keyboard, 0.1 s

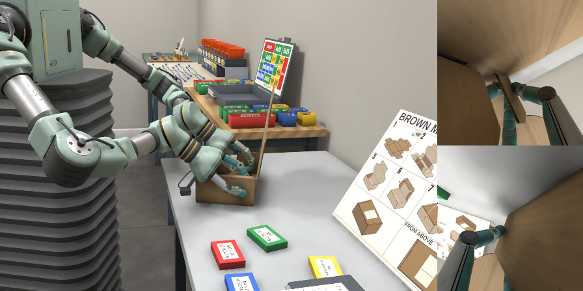R 67 434 1051, 81 59 -4, 11 -8 99, 16, tips 0 -16 147, 13 9 147, -13 9 147. L 102 445 1263, 79 60 -8, 11 -1 99, 0, tips 0 9 145, 5 -4 146, -5 -5 146. Base. Camera 478, 1 29 96, 100 -2 0

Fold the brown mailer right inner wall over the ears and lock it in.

R> x3 L> a1 f1 j1 z33
